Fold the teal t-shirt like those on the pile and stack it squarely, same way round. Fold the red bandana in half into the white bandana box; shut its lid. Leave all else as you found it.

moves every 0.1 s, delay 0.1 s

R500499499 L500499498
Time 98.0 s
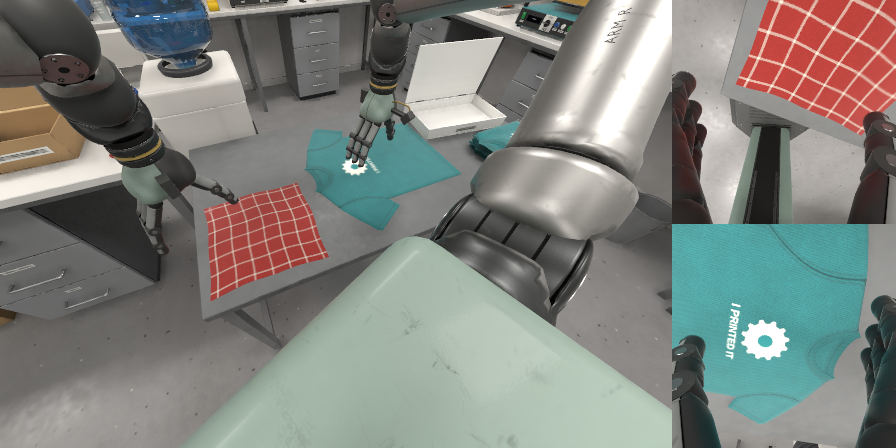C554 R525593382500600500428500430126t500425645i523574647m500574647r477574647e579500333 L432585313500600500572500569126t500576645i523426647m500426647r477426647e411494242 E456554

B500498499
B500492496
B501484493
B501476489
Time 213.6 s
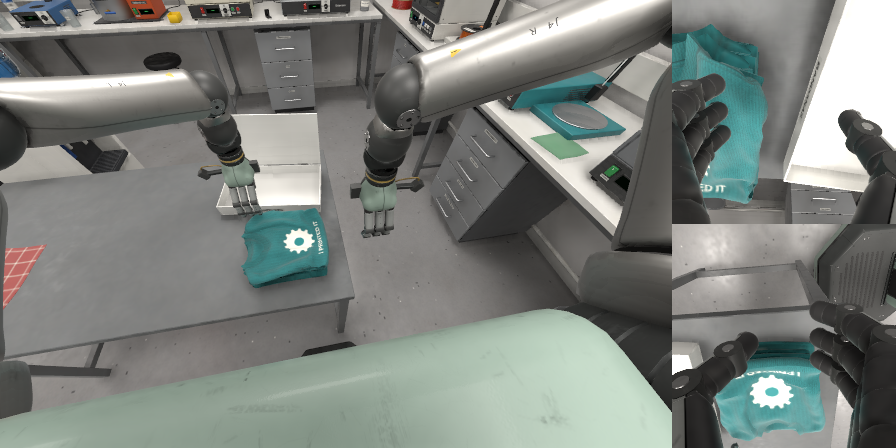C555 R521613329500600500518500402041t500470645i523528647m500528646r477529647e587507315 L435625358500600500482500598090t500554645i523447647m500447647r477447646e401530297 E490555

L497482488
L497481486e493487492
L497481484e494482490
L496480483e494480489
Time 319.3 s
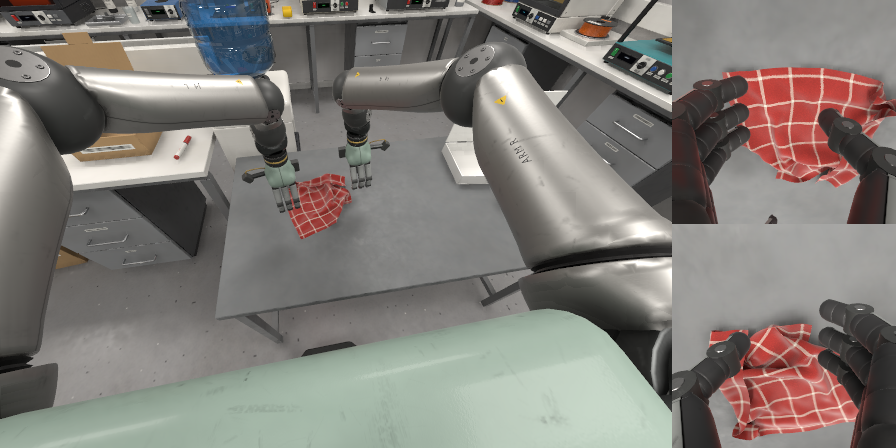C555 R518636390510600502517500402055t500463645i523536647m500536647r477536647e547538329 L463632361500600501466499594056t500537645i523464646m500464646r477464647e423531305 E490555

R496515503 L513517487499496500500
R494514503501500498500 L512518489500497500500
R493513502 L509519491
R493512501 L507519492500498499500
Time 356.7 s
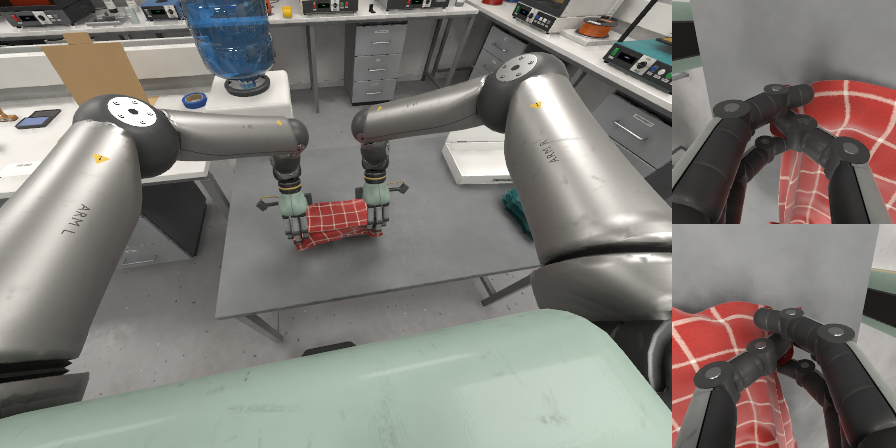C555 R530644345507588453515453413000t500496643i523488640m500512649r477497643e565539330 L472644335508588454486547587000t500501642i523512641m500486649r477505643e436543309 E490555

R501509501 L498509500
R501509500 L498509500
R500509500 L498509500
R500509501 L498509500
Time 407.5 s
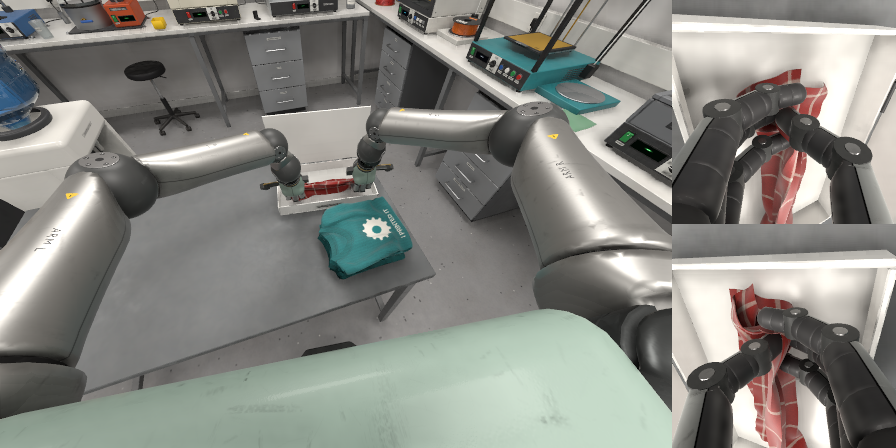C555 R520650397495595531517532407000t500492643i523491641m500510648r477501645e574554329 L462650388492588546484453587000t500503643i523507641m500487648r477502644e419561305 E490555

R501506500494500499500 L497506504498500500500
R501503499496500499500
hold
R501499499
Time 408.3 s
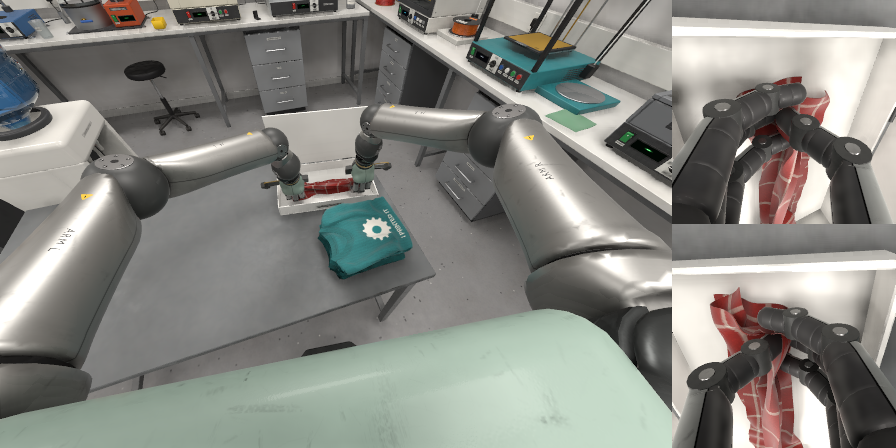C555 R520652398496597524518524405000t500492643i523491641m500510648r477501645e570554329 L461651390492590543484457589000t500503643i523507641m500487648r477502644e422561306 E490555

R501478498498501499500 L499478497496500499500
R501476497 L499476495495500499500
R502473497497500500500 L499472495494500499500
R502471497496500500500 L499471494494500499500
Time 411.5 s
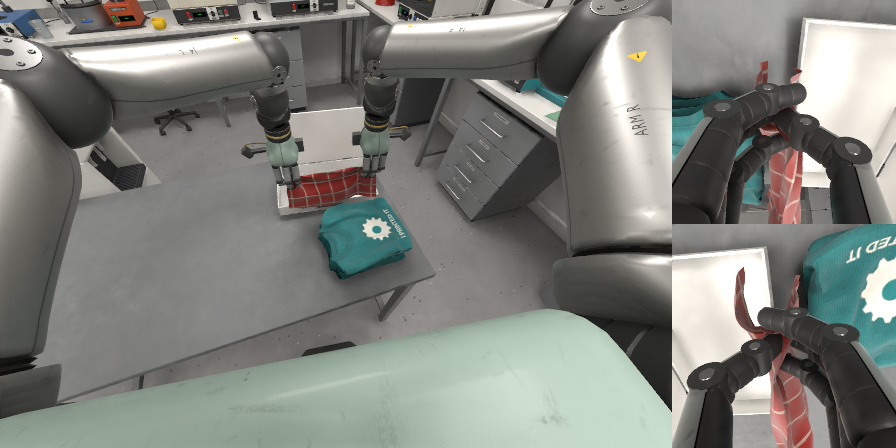C555 R524614376500600500518500402000t500492643i523491641m500510648r477501645e574522325 L466615365500600500482500598000t500502643i523507641m500487648r477502644e425528305 E490555

hold
hold
hold
hold
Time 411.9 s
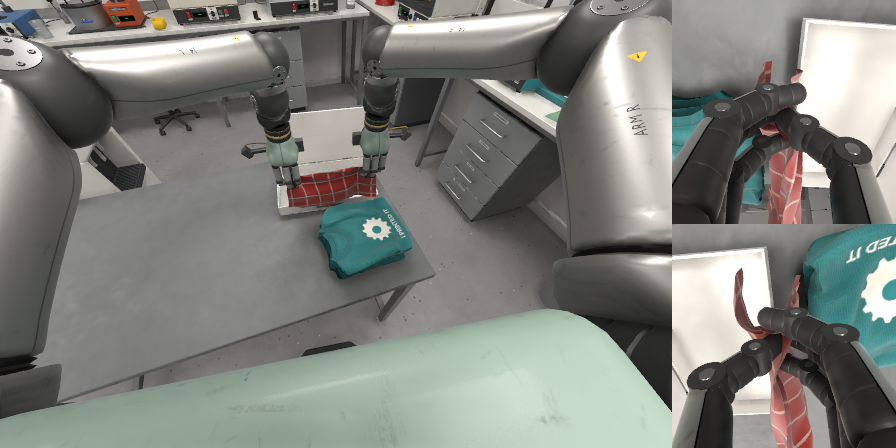C555 R524614376500600500518500402000t500492643i523491641m500510648r477501645e574522325 L466615365500600500482500598000t500502643i523507641m500487648r477502644e425528305 E490555

hold
hold
R501500498 L498499497
R500500496 L498499495500499500500 B502500499
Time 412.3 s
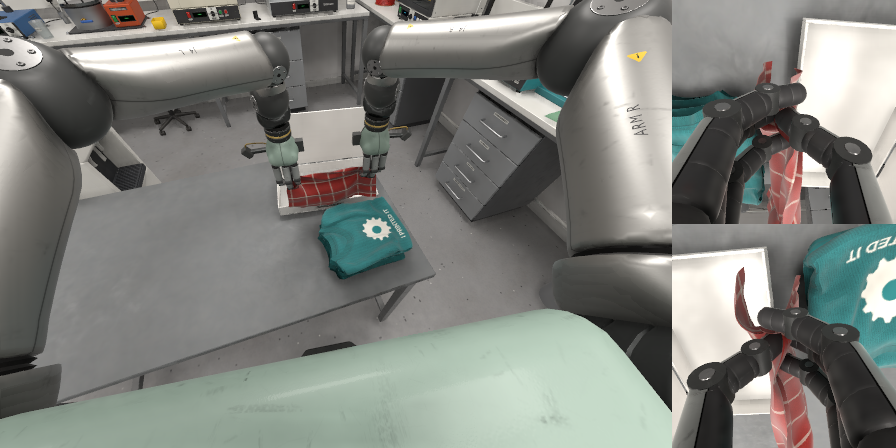C555 R524614376500600500518500402000t500492643i523491641m500510648r477501645e574522325 L466615365500600500483500598000t500502643i523507641m500487648r477502644e425528305 E490555

R500499494500500499500 L497499493 B505500498
R499499493 L497500492 B507500498
R498500491500499500500 L496500490500499500500 B509500497
R499500488 L496500487 B511500496
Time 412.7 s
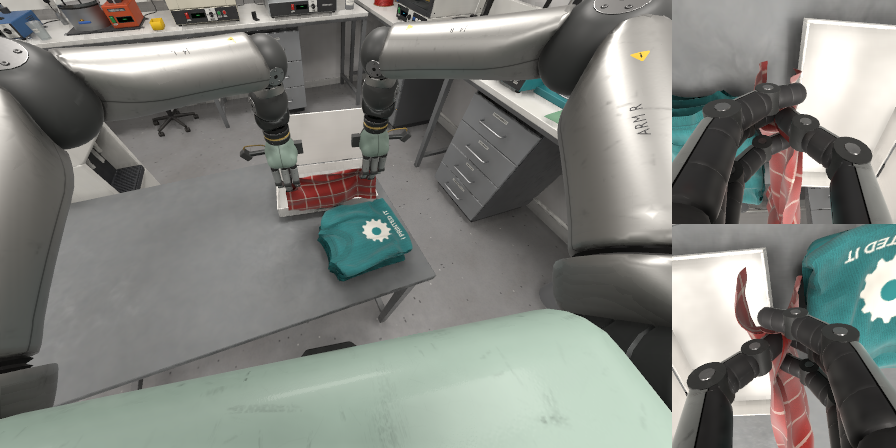C555 R523614373500600500519500402000t500492643i523491641m500510648r477501645e575522325 L465615362500600500482500598000t500502643i523507641m500487648r477502644e422527304 E490555

R499500487 L497499485500499500500 B513500496
R499500486 L497499483500498500500 B514500496
R498499485499499500500 L496499482 B515500495
R497499484 L496499482499499500500 B515500494
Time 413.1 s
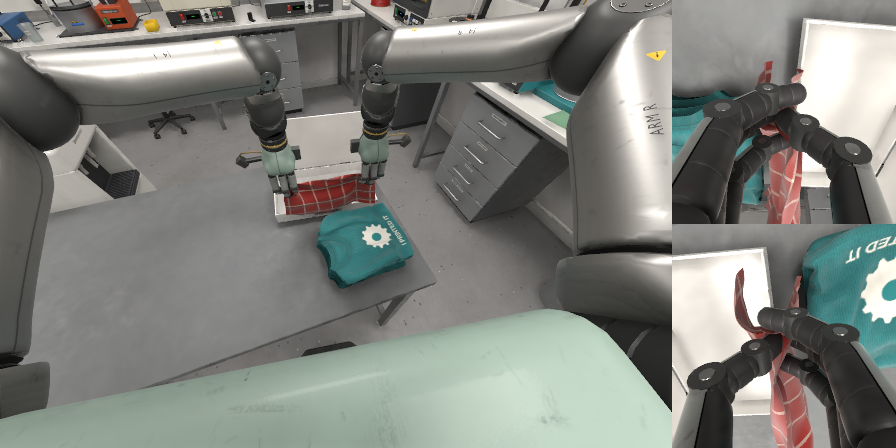C555 R522615368500600500520500402000t500492643i523491641m500510648r477501645e578522324 L465615355500600501480499598000t500502643i523507641m500487648r477502644e416527302 E490555

R498499484500499500500 L496499482499499500500 B515500495
R499499484 L496499481500498500500 B515500495
R498499484500499500500 L497499481 B515500495
R498499485 L497500483 B514500495
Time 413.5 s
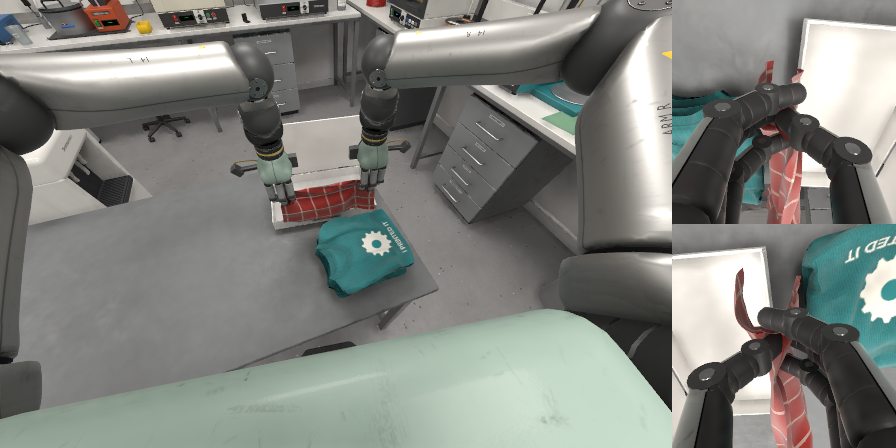C555 R521614362500600500522500402000t500492643i523491641m500510648r477501645e581521323 L464614348500600501478499598000t500502643i523507641m500487648r477502644e410527300 E490555

R499500487 L497500485499499500500 B513500496
R499500488 L497500486 B512500496
R499499489500499499500 L497499487500499500500 B510500497
R500499491 L498499489 B508500497
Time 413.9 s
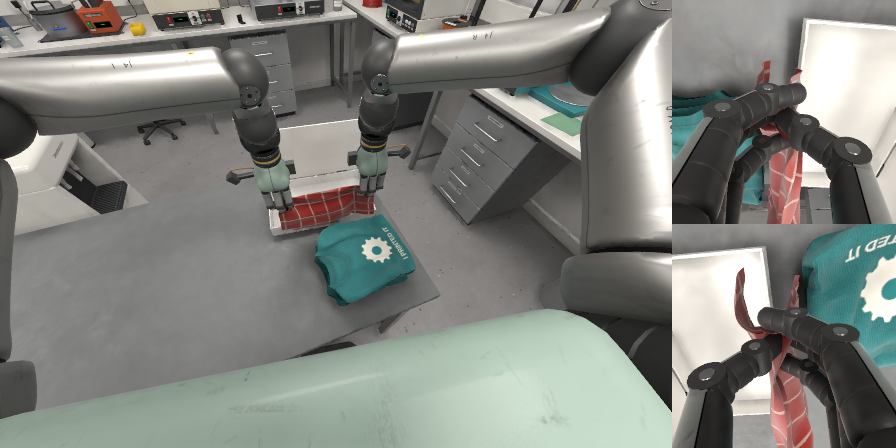C555 R520615357500600500523500403000t500492643i523491641m500510648r477501645e582521322 L463615343500600500478500597000t500502643i523507641m500487648r477502644e406527299 E490555

R500499493 L498499492 B505500498
R501499495 L498499495 B503500499
hold
hold
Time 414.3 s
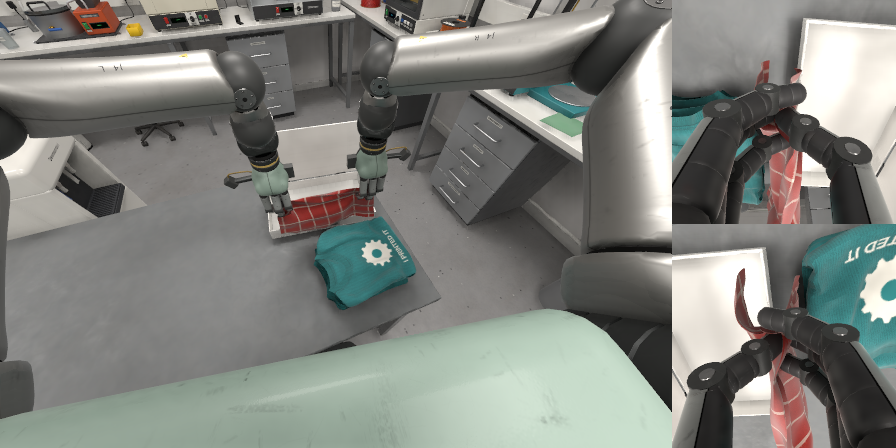C555 R520614355500600500523500403000t500492643i523491641m500510648r477501645e583521322 L463614341501600501477500597000t500502643i523507641m500487648r477502644e405527298 E490555

R500499499500500500500 L500499499500500500500
hold
hold
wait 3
R501494494499500500500e497493498 L499496496499500500500
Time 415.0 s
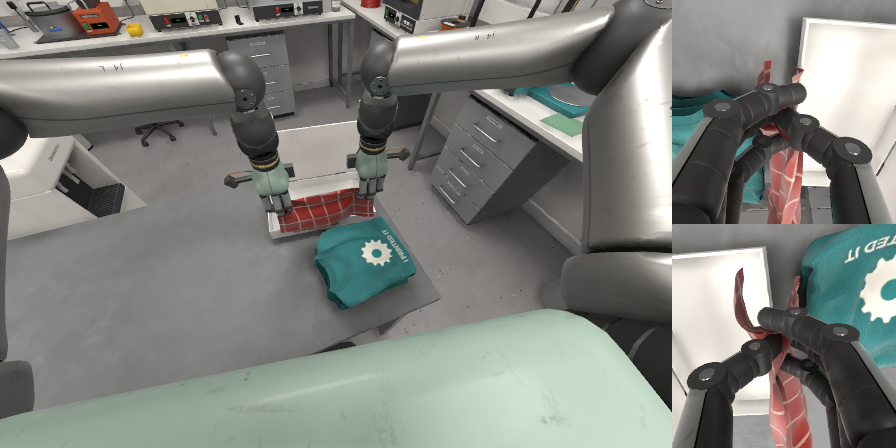C555 R520614355500600500524500403000t500492643i523491641m500510648r477501645e583521322 L463614341501600501477499597000t500502643i523507641m500486648r477502644e405527298 E490555

R502489489497500499500e496484495 L500492494497500499500e503491499
R503489485496500499500e495483495 L501492492496500499500e504489499
R504493482495501499500e496485495 L501495490495500499500e505492500
R505501481495501499500e497494498 L502502490494500499500e505497501
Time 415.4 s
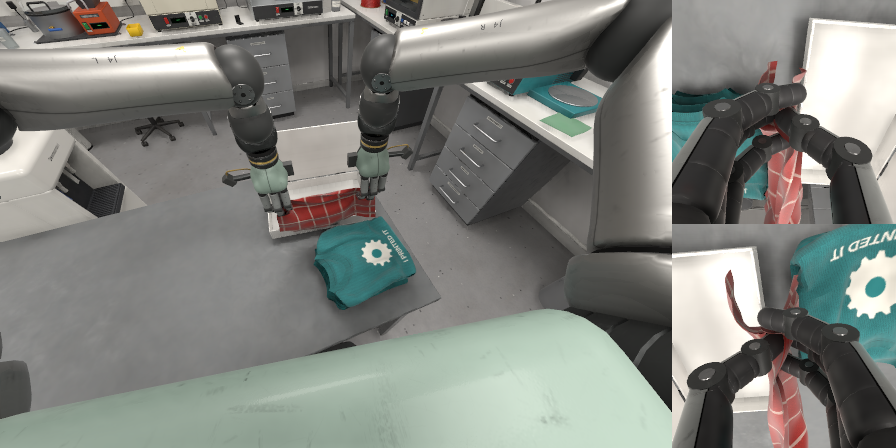C555 R521611351501600496524496403000t500492643i523491641m500510648r477501645e582514320 L463612339502600496478504597000t500502643i523507641m500486648r477502644e406524298 E490555

R504507483495500499500 L501507492495500499500e505499502
R503512489496500499500 L500511495e504501502
R502515496 L500512498e503502502
R501515498 L499512498e503502502
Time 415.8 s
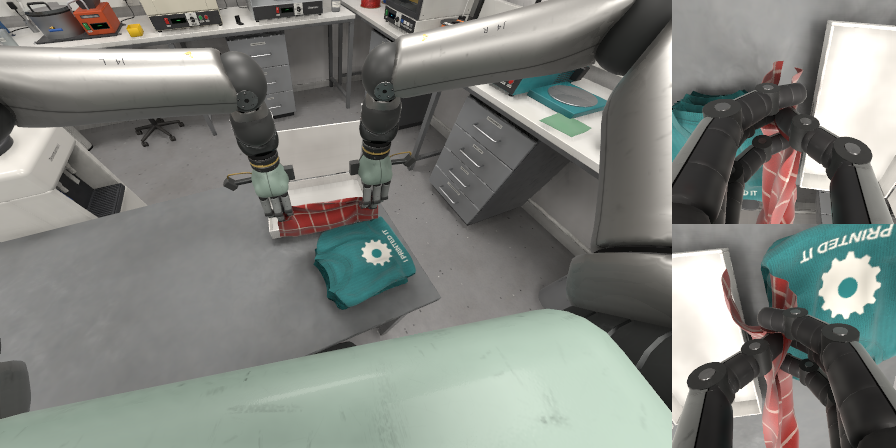C555 R522615345503599490523490403000t500492643i523491641m500510648r477501645e582516321 L464615336503600491478509597000t500502643i523507641m500486648r477502644e407523298 E490555

R501513498 L499511498e504501502
R501509498 L499507498e504501502
hold
L499500499
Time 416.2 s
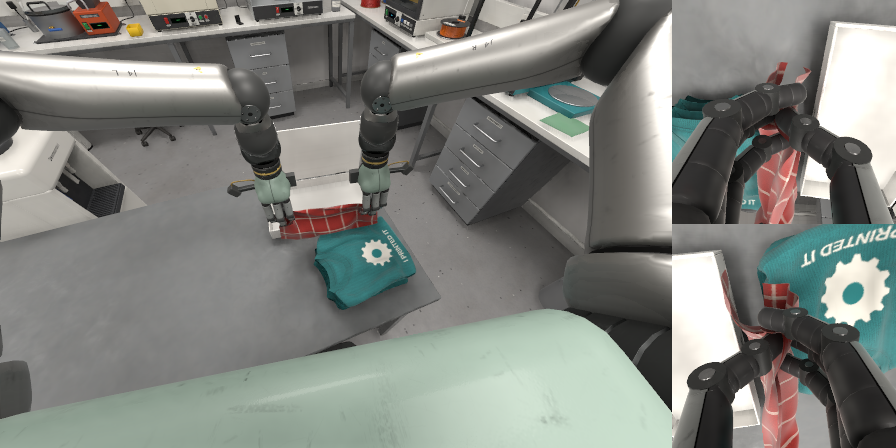C555 R522619345503599490523490403000t500492643i523491641m500510648r477501645e582518321 L464619336503600491478509597000t500502643i523507641m500486648r477502644e408523298 E490555

hold
hold
hold
hold
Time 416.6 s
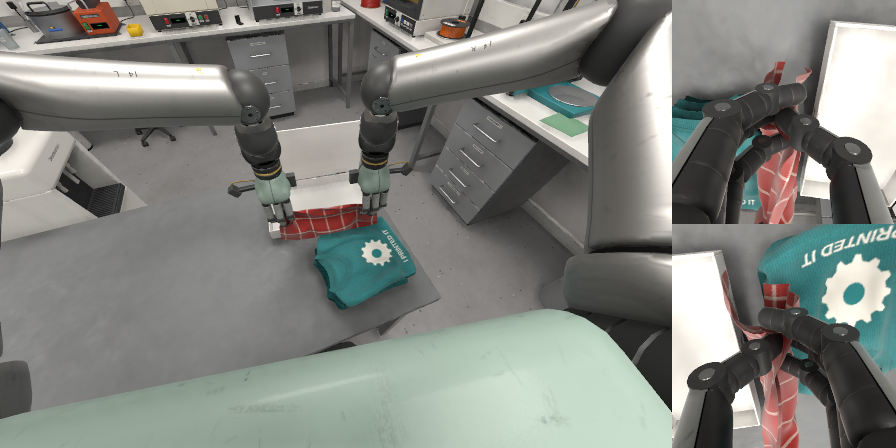C555 R522619345503599490523490403000t500492643i523491641m500510648r477501645e582518322 L464619336503600491478509597000t500502643i523507641m500486648r477502644e408524298 E490555

hold
hold
hold
hold
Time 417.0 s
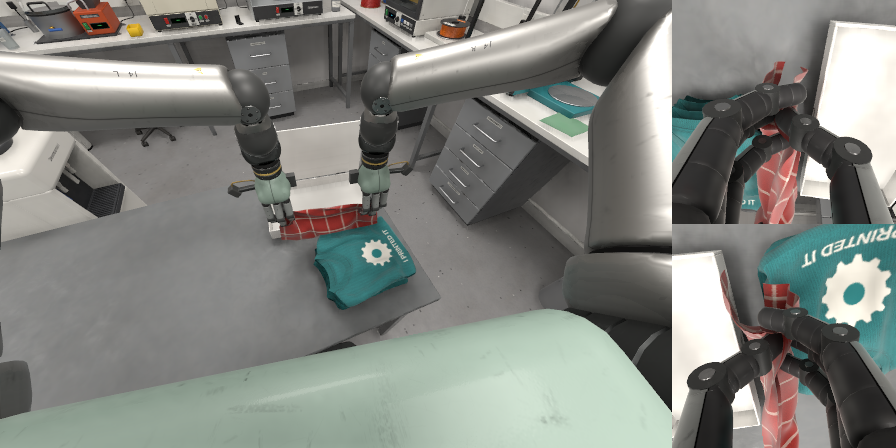C555 R522619345503599490523490403000t500492643i523491641m500510648r477501645e582518322 L464619336503600491478509597000t500502643i523507641m500486648r477502644e408524298 E490555

hold
R501503498 L499505498
R501507498 L499510498
R501510498 L499513499
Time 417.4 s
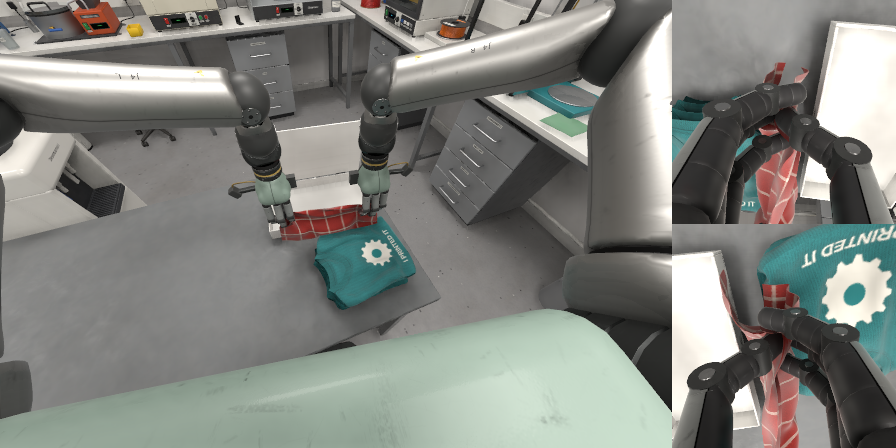C555 R522621345503599490523490403000t500492643i523491641m500510648r477501645e582519322 L464622336503600491478509597000t500502643i523507641m500486648r477502644e408525299 E490555

R501511498 L499514499
R501511498 L499514499
R501511498 L499514499
R501510498 L499512499
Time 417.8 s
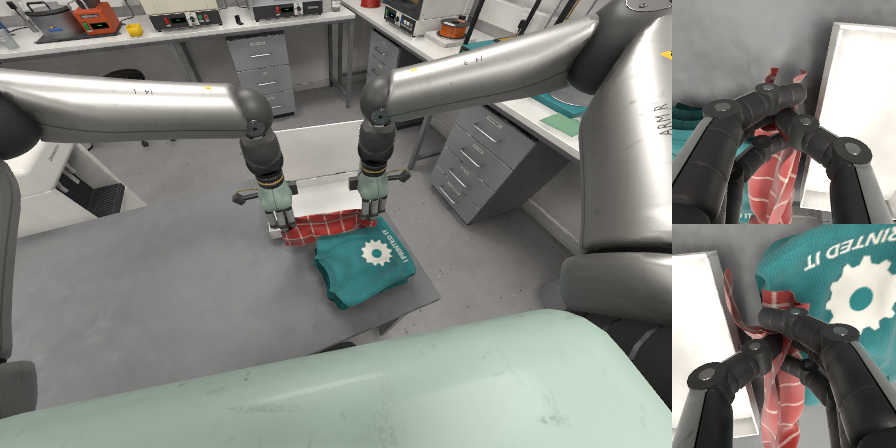C555 R522626344503599490523490403000t500492643i523491641m500510648r477501645e581522323 L464628336503600491478510597000t500502643i523507641m500486648r477502644e408529300 E490555

R501509499 L499510499
R500507504 L499507502
R499505509501500500500 L498505505
R497504517 L496504510
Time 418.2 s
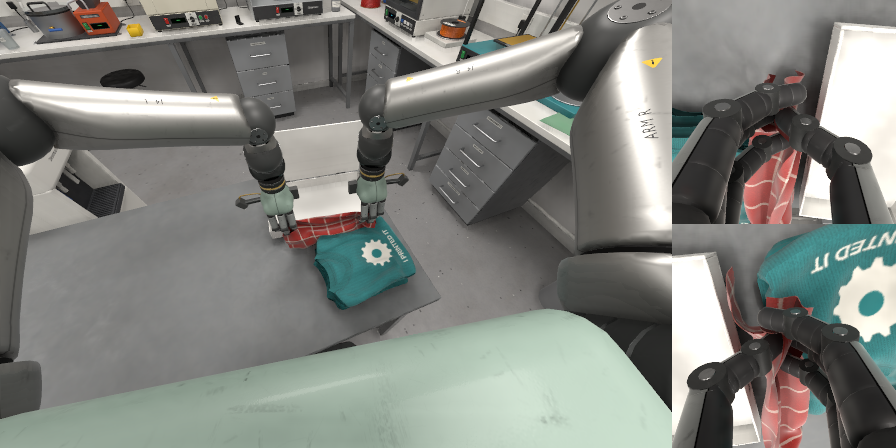C555 R522629346503600490523490403000t500492643i523491641m500510648r477501645e580524324 L464631338503600491478509597000t500502643i523507641m500486648r477502644e409531301 E490555

R495503524501500500500 L495504515501500500500
R494504527501500500500 L495504518
R494506526502500500500 L495505519501500500500
R495509525 L494507520501499501500
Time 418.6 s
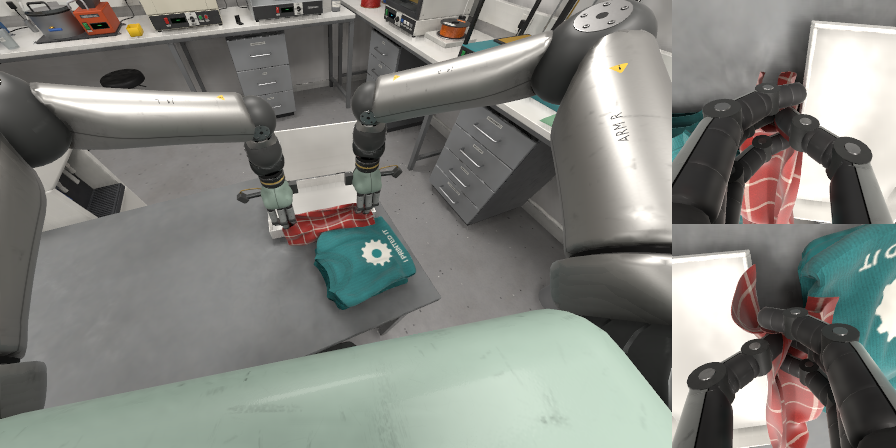C555 R519631358502600492524491403000t500492643i523491641m500510648r477501645e573526326 L462633345503600492478509597000t500502643i523507641m500486648r477502644e412532302 E490555

R495511524 L494509520501499501500
R496513523502500500500 L494510521502500500500
R495514522 L494511522
R495515522502500500500 L494512522502500500500
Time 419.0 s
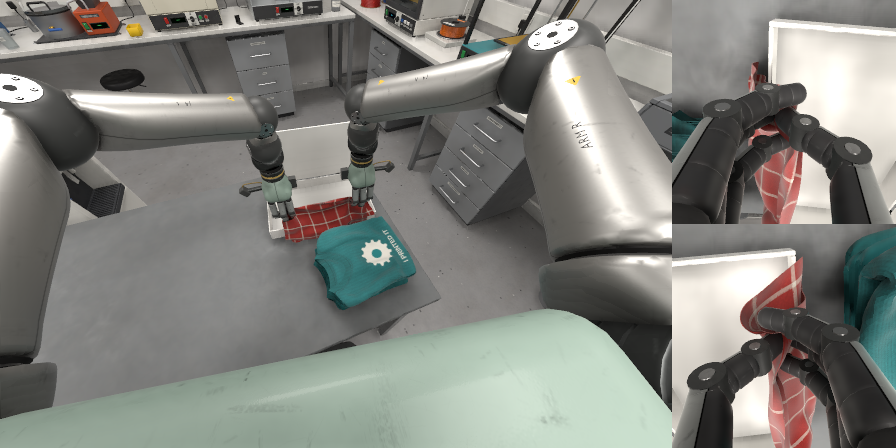C555 R517637368502600493524493403000t500492643i523491641m500510648r477501645e566531328 L459638355503600493478507597000t500502643i523507641m500486648r477502644e417536305 E490555

R496515521502500501500e483521505 L494513521502500501500
R496515520502500501500 L494514521502500501500
R497514519503500500500 L496514520502500501500
R497513517503500500500 L495513518503500500500
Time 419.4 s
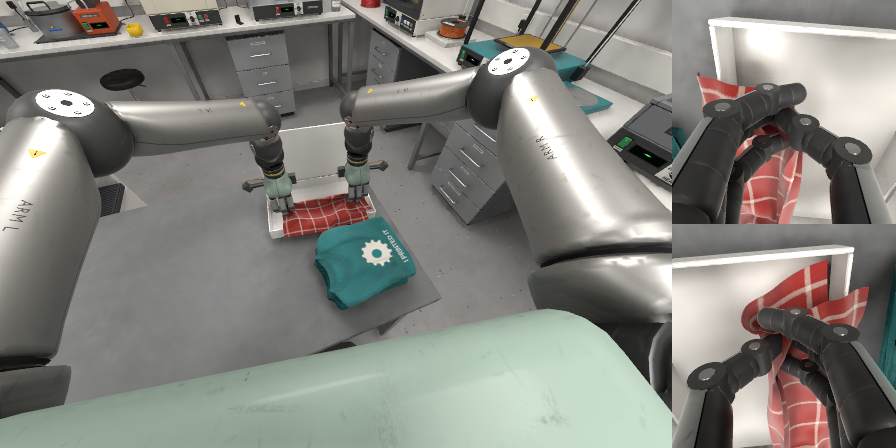C555 R515644377501600496524495403000t500492643i523491641m500510648r477501645e559538330 L457644364502600495478505597000t500502643i523507641m500486648r477502644e424541307 E490555

R497512515 L495511516503500500500
R496510513502500500500 L496511514
R498510511503500500500e490520501 L496510512502500501500
R499509510 L497508510502500501500
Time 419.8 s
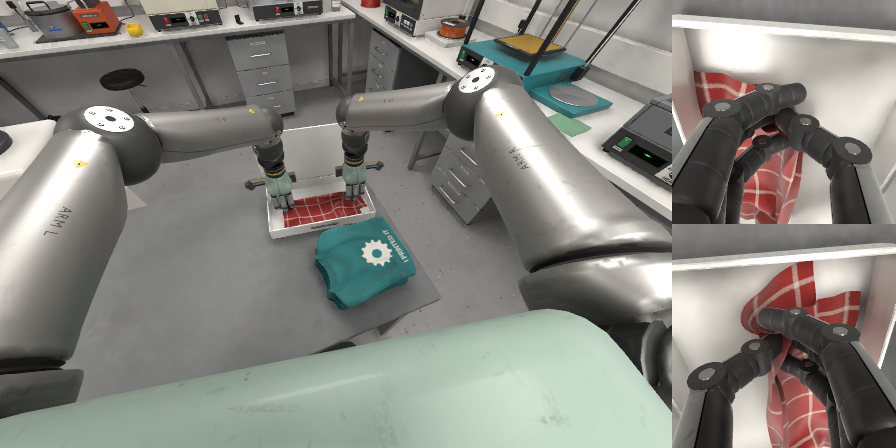C555 R513649383501600498524498403000t500492643i523491641m500510648r477501645e554544330 L456649371501600498478502597000t500502643i523507641m500486648r477502644e429546308 E490555

R499508508502501501500 L498507509
R498506507 L498506508502500500500
R499504506 L498505506
R499502503 L498503503
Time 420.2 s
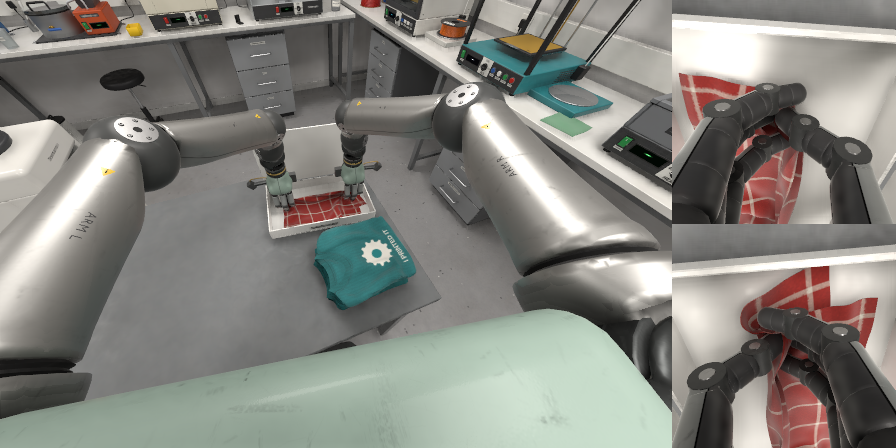C555 R512652387500600500523500403000t500492643i523491641m500510648r477501645e551548330 L455652375501600500478500598000t500502643i523507641m500486648r477502644e432549309 E490555

R500501500501500500500
hold
hold
R498499500 L496499499
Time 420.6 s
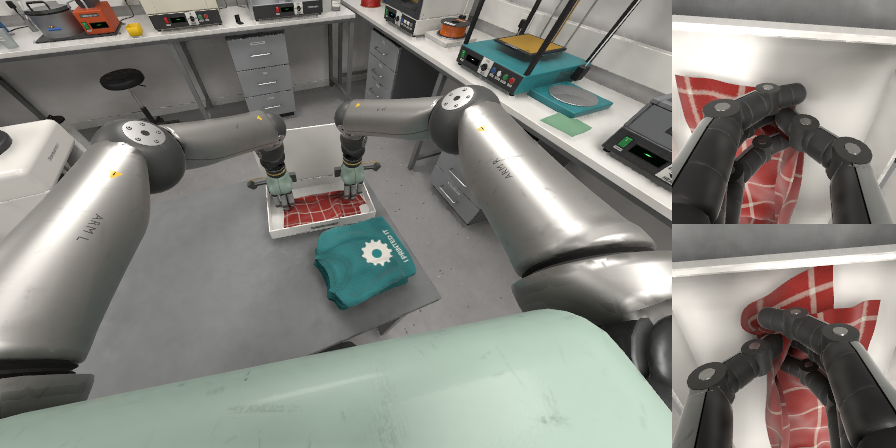C555 R512652388500600500523500403000t500492643i523491641m500510648r477501645e551548330 L455652376501600500478500598000t500502643i523507641m500486648r477502644e433550309 E490555

R495499501 L493500500
R493500501 L492501501
R493500501 L492500501
L495500499
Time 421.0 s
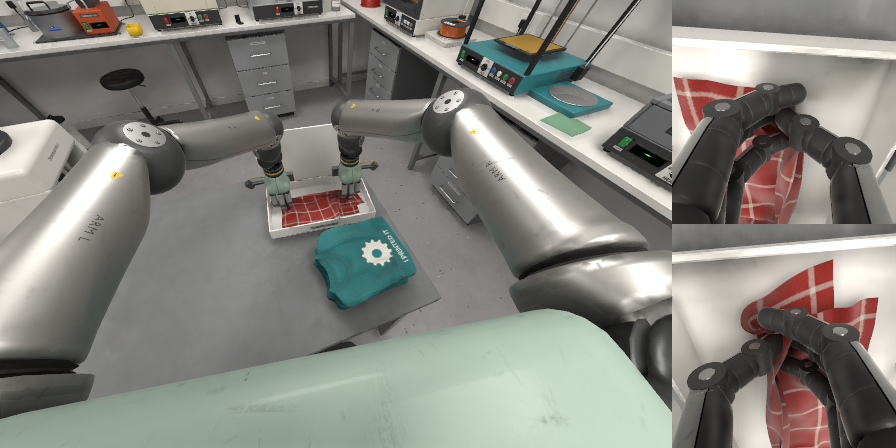C555 R509653389500600500523500403000t500492643i523491641m500510648r477501645e547550330 L452653377501600500478500598000t500502643i523507641m500486648r477502644e433550309 E490555

R499499499
hold
R501499498
Rr500492496 L499499498501499500500r500506497
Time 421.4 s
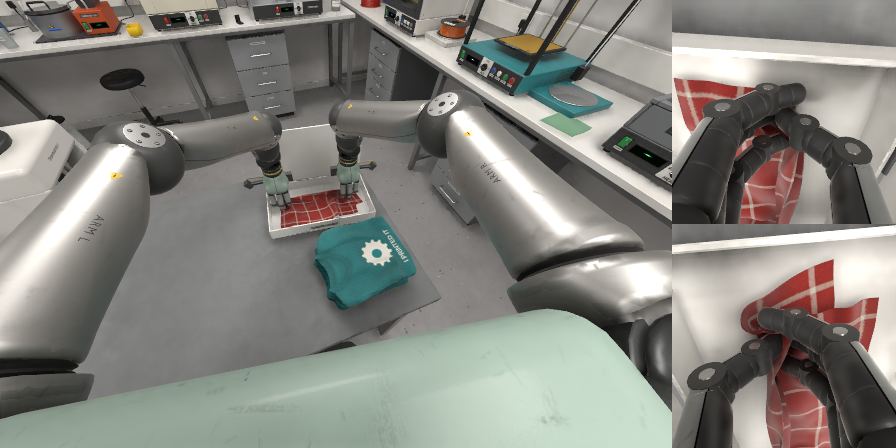C555 R509653389500600500523500403000t500492643i523491641m500510648r477501645e546550330 L452653377501600500478500598000t500502643i523507641m500486648r477502644e433550309 E490555

R501499499501500500500t500511493i500507502m500489494r500499498 L499499499t500491493i500493502m500512495r500499499
R500498500502500500500t500495500i500516504m500503498r500513501 L499498500502500501500t500509500i500480505m500500498r500485502
R500498500503500501500t500484502i500529506m500513499r500519502 L500498500503500501500t500522502i500474505m500491499r500478503
R500498500503500501500t500481503i500526504m500514499r500521502 L500498501503500500500t500524502m500489499r500481502
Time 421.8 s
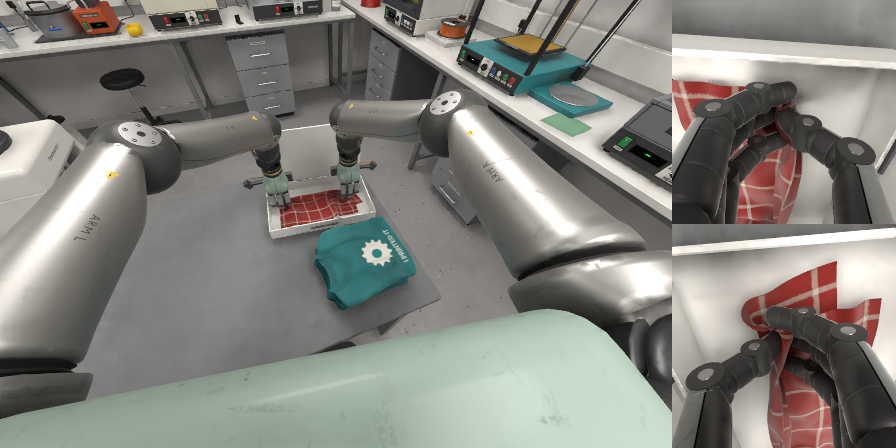C555 R509653389500600503523503403007t500489643i523505645m500513647r477511645e548549330 L451653377500600503477497597006t500509643i523491645m500485646r477491645e431549308 E490555

R500498501503500501500i500519502r500514501 L499498501504500501500t500518502i500485501r500485501
R499498502504500501500t500492501m500505500r500506500 L499498501504500501500t500508501i500492501
R499499502505500501500t500497500r500502500 L499498502505500501500
R499498503506500501500 L499498503505500501500
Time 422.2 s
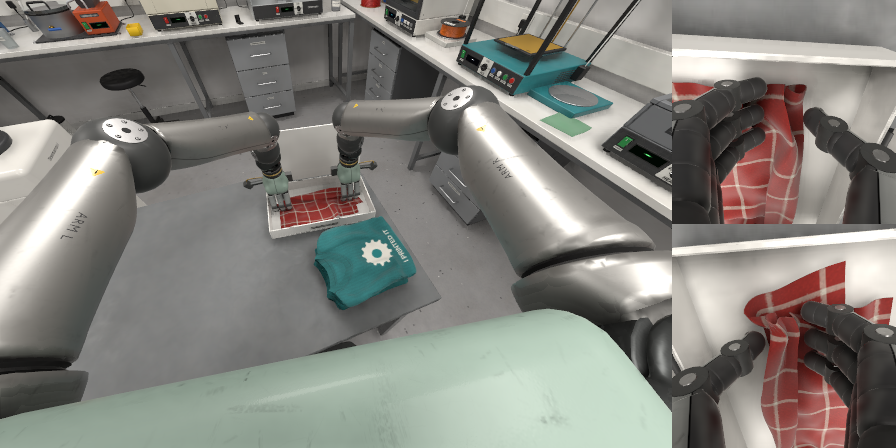C555 R509652391498600509523509403032t500475645i523523647m500524647r477524646e552548330 L451652379498600509477491597032t500525645i523477647m500476646r477476646e428548308 E490555

R499498504506500501500 L499498502506500501500
R499498504506500502500 L500498502507500501500
R498498505507500502500 L499497504508500502500
R498497507509500502500 L499497504508500502500
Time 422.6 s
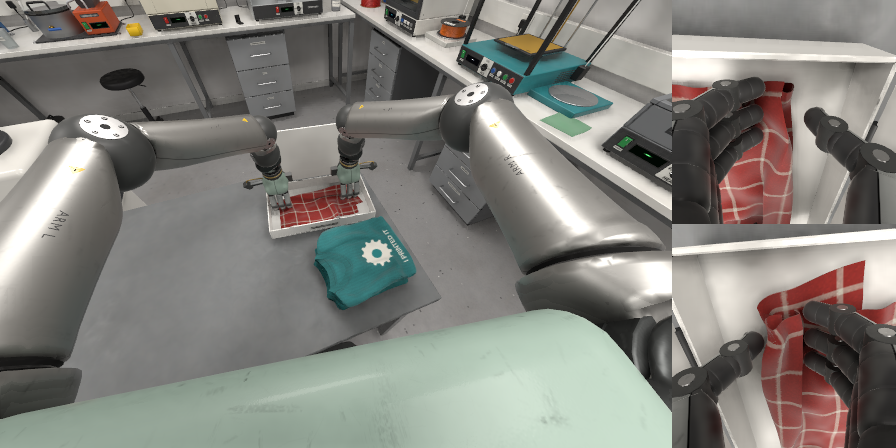C555 R508652394496598518523519404032t500475645i523524647m500524647r477524646e556547330 L450652381496598519478480596032t500526645i523476647m500476646r477476646e423547307 E490555

R498497508510500502500 L499497504509500502500
R498497507509500502500 L498497504509500502500
R498497506508500502500 L499497504508500501500
R499495505506500502500 L499496502506500501500
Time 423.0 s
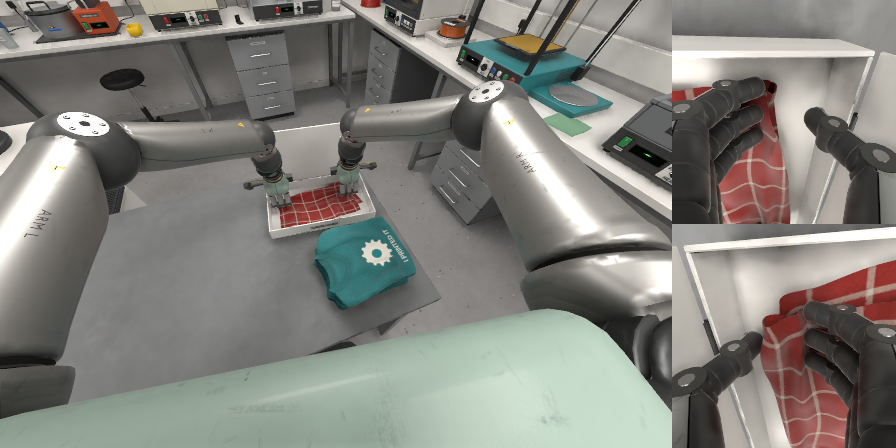C555 R507651398493595531522532408032t500475645i523524647m500524647r477524646e561547330 L450651384493595531478468592032t500526645i523476647m500476646r477476646e419546306 E490555

R499493503504500501500 L500493500505500501500
R500490502504500501500 L499490500504500501500
R500488500 L499487500
R500486499 L500486499501500500500
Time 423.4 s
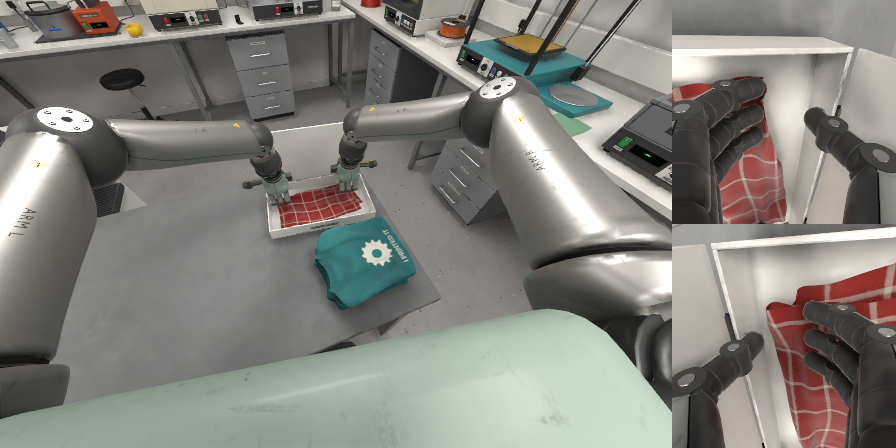C555 R507647400492593536521537410032t500475645i523524647m500524647r477524646e563545330 L450647384492593536479463590032t500526645i523476647m500476646r477476646e417543305 E490555

R500484498 L501484498
R501483497 L501483496
R501482495 L500482495
R501481493 L500481494499500500500
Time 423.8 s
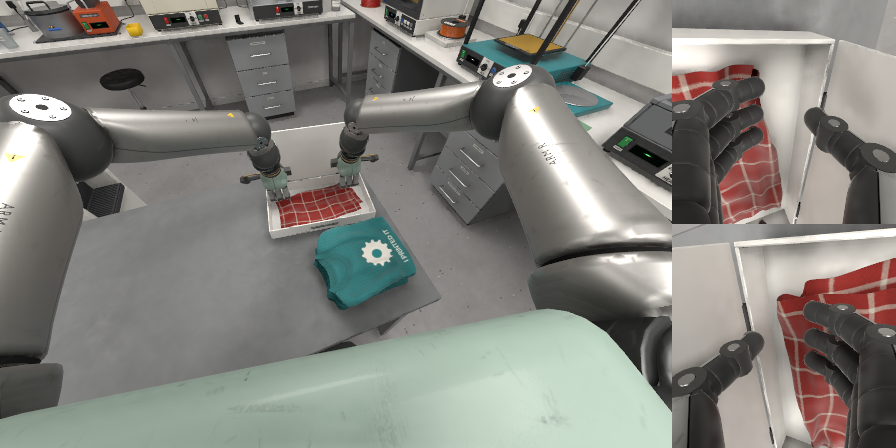C555 R507640398492593536522537410032t500475645i523524647m500524647r477524646e565540330 L450640383492593537479462590032t500526645i523476647m500476646r477476646e415539304 E490555

R501480493499500500500 L501481494498500500500
R502482493498500499500 L501482493
R502483493498500499500 L501483493499500500500
R501485493 L501485494498500500500
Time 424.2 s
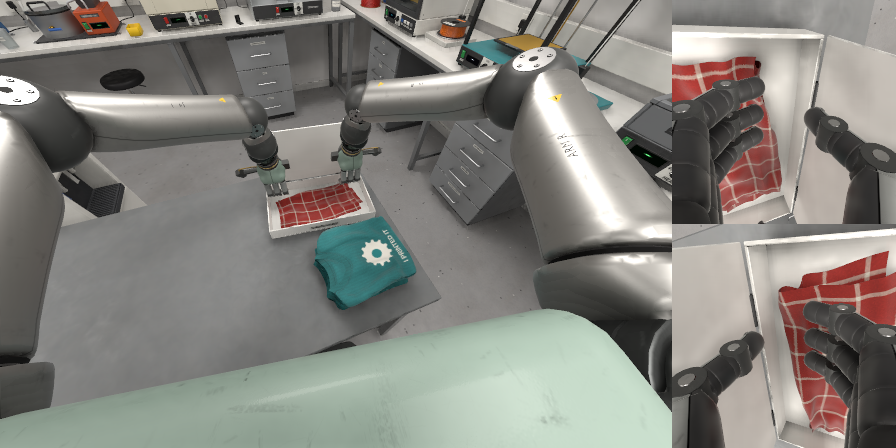C555 R508633396492594534522535409032t500475645i523524647m500524647r477524646e568536329 L450633381492593535479464591032t500526645i523476647m500476646r477476646e413534303 E490555

R500491496499500500500e497493499 L501490497
R500496498
R500499499
hold
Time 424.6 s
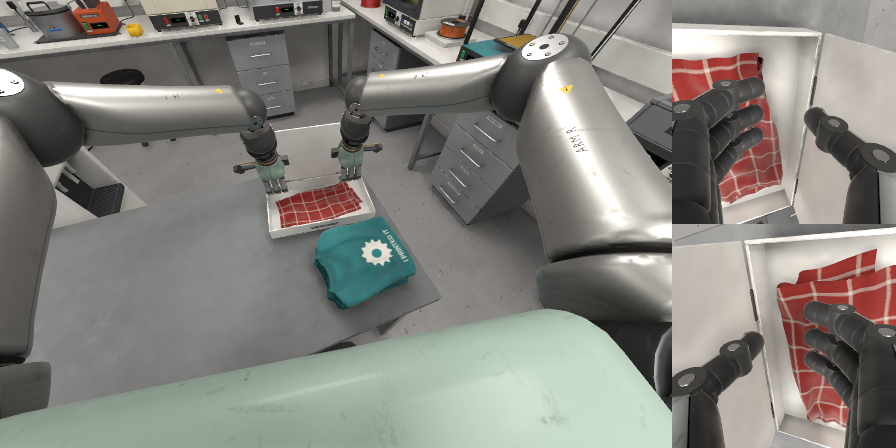C555 R508630395492594533522534409032t500475645i523524647m500524647r477524646e567533329 L451630381492594534479465591032t500526645i523476647m500476646r477476646e414532303 E490555

hold
L500499498
hold
R501498499
hold
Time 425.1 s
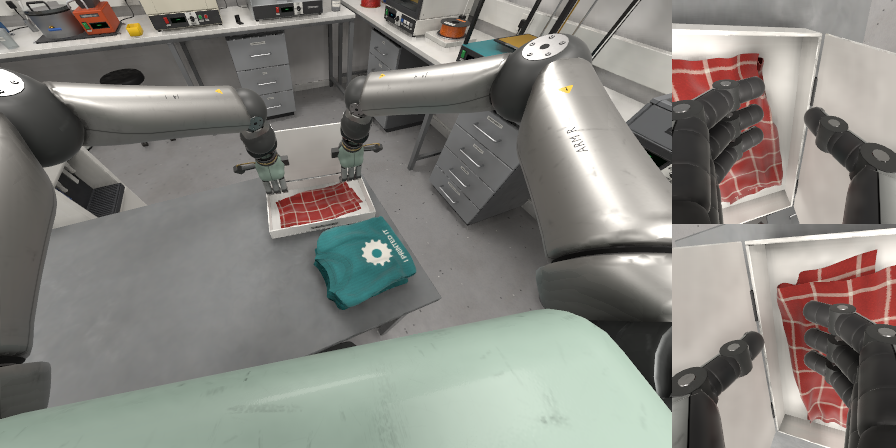C555 R508630395492594533522534409032t500475645i523524647m500524647r477524646e568533329 L451630380492594534479465591032t500526645i523476647m500476646r477476646e414532303 E490555

hold
hold
R504491493501500500500t500496500i500504500m500503500r500504500 L500494498502500500500t500503500i500496500m500497500r500497500
R508482488502500500500t500493500i500507500m500507500r500507500 L500489498503500500500t500507500i500493500m500493500r500493500
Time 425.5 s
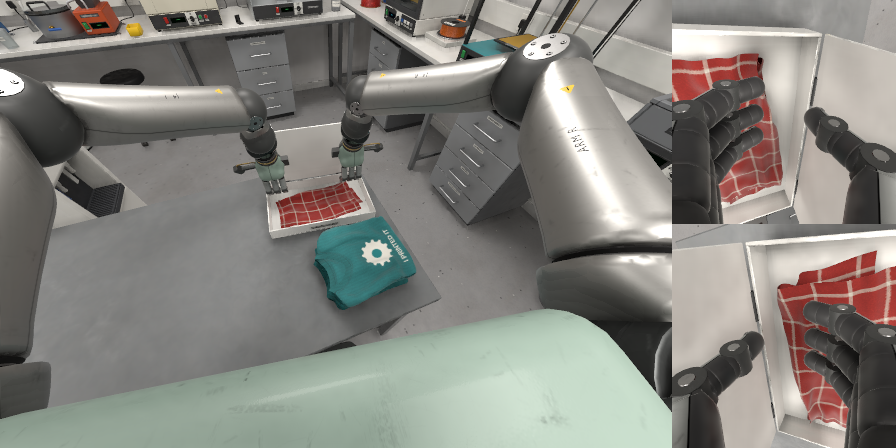C555 R509629394492594534522535409033t500474645i523524647m500525647r477525647e569532328 L451630380492593535479464591033t500526645i523476647m500475646r477475646e413532302 E490555

R512475484503500501500t500490500i500510500m500510500r500510500 L501484498504500501500t500507500i500493500r500493500
R515473482503500501500t500489500i500511500m500511500r500511500 L501483498505500501500m500495500
R518473480502500501500t500488500i500512500m500512500r500512500 L501482498505500501500t500503500
R520473477502500500500t500487500i500512500m500512500r500512500 L500480498505500501500
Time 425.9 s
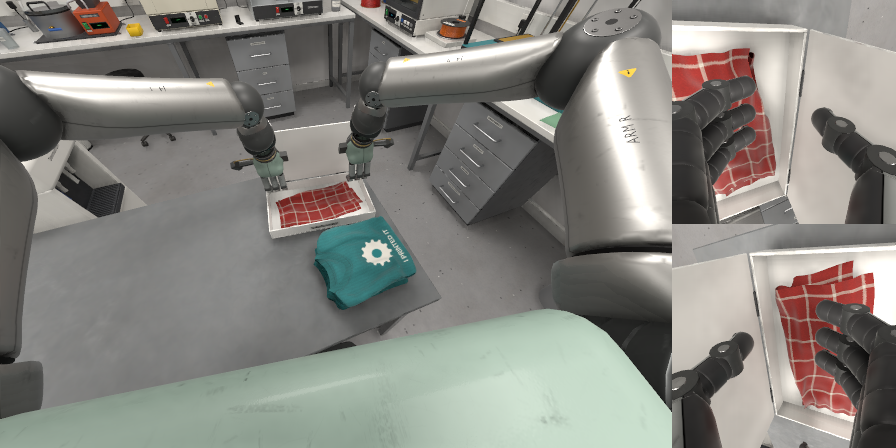C555 R515618387491592538521539410056t500463645i523537647m500537647r477537647e581525324 L451623380491591541480458588046t500532645i523469647m500469646r477469647e411528301 E490555

R522475474503500500500t500487500i500512500m500512500r500512500 L501478498506500501500
R525477472503500501500t500487500i500512500m500512500r500512500 L501476498506500501500
R528478470503500501500t500487500i500512500m500512500r500512500 L500476498506500502500
R531479469t500487500i500511500m500511500r500511500e536491477 L500476499506500502500
